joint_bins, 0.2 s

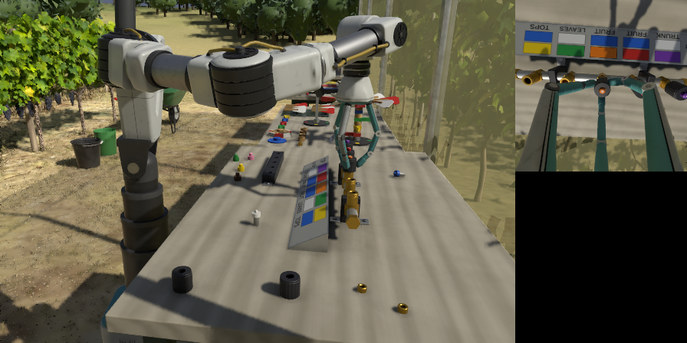R joints 88 49 -72 90 -95 103 167, 567 -230 101, 0 0 -100, 60 80 0, 25, tips 0 -17 199, 18 10 199, -15 10 199. Torso joints 302. Base. Camera 328 -1156 387, 2 95 -31, 100 -2 0

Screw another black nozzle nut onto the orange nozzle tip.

128 128 128 128 128 128 128 15 128 128 128 128 128 128 128 128 128 128 128 128 128
